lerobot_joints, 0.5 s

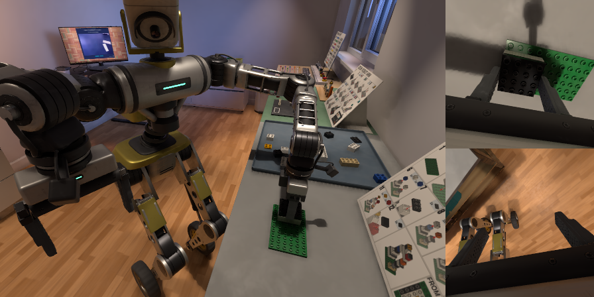R joints -11 116 17 123 114 -80 38, 331 -327 224, 0 0 -100, 0 -100 0, 110. L joints 82 31 -97 91 83 -79 90, 467 122 42, 0 0 -100, 48 -87 0, 63. Torso joints 330. Base. Camera 658 -357 520, -60 61 -51, 71 70 1
{"right_j1.pos": -10.8, "right_j2.pos": 116.2, "right_j3.pos": 17.0, "right_j4.pos": 123.4, "right_j5.pos": 114.3, "right_j6.pos": -80.0, "right_j7.pos": 37.6, "right_grip.pos": 100, "left_j1.pos": 82.5, "left_j2.pos": 31.0, "left_j3.pos": -97.2, "left_j4.pos": 90.7, "left_j5.pos": 83.3, "left_j6.pos": -79.2, "left_j7.pos": 89.7, "left_grip.pos": 57, "t1.pos": 330.4, "forward.pos": 0.0, "left.pos": 0.0, "turn_left.pos": 0.0}

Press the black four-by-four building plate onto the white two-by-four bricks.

{"right_j1.pos": -10.7, "right_j2.pos": 116.3, "right_j3.pos": 17.0, "right_j4.pos": 123.3, "right_j5.pos": 114.5, "right_j6.pos": -80.1, "right_j7.pos": 37.5, "right_grip.pos": 100, "left_j1.pos": 82.5, "left_j2.pos": 31.0, "left_j3.pos": -97.1, "left_j4.pos": 90.8, "left_j5.pos": 83.3, "left_j6.pos": -79.2, "left_j7.pos": 89.8, "left_grip.pos": 68, "t1.pos": 330.3, "forward.pos": -0.1, "left.pos": 0.0, "turn_left.pos": 0.0}
